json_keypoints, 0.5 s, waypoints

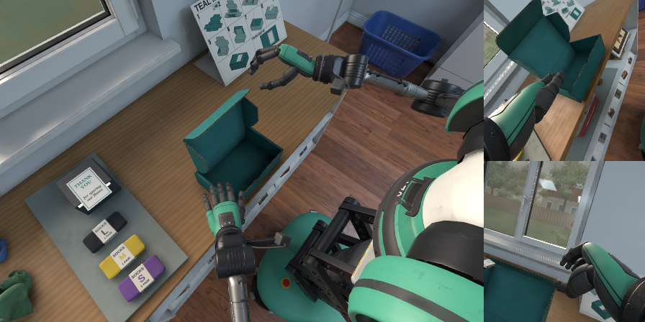R 512 -87 1081, 56 49 -67, 77 0 64, 30, tips 15 24 124, 21 69 125, 4 69 125, -13 70 122, -28 72 109. L 359 197 876, 5 -5 -100, -80 60 -7, 28, tips 55 -104 74, 27 -144 97, 4 -150 107, -18 -145 97, -40 -123 85. Base. Camera 248 317 1545, 27 -37 -89, -77 -64 3
{"right": {"points": [444.8, -146.5, 1160.7, 492.7, -87.4, 1064.5, 531.1, -87.4, 1096.7], "thumb": [14.8, 24.1, 124.0], "index": [21.3, 69.2, 125.2], "middle": [4.5, 69.3, 125.0], "ring": [-12.6, 69.6, 121.8], "little": [-27.7, 71.8, 109.2]}, "left": {"points": [353.1, 203.3, 995.3, 339.8, 211.6, 873.9, 377.9, 183.0, 877.2], "thumb": [55.1, -103.9, 74.2], "index": [27.1, -143.5, 96.7], "middle": [4.3, -149.6, 106.8], "ring": [-17.6, -144.9, 97.1], "little": [-40.1, -122.6, 85.5]}, "base": [0.0, 0.0, 0.000]}

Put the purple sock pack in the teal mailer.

{"right": {"points": [445.2, -146.6, 1160.1, 493.1, -87.6, 1063.9, 531.4, -87.6, 1095.9], "thumb": [14.9, 24.2, 124.0], "index": [21.2, 68.5, 125.2], "middle": [4.4, 68.6, 125.0], "ring": [-12.8, 69.1, 122.0], "little": [-27.0, 72.2, 109.1]}, "left": {"points": [350.9, 299.9, 994.8, 334.1, 307.6, 873.9, 377.4, 287.1, 876.0], "thumb": [55.2, -103.8, 74.2], "index": [27.1, -143.4, 96.8], "middle": [4.2, -153.0, 102.3], "ring": [-17.2, -144.6, 97.9], "little": [-40.1, -122.7, 85.4]}, "base": [0.1, 0.0, 0.000]}
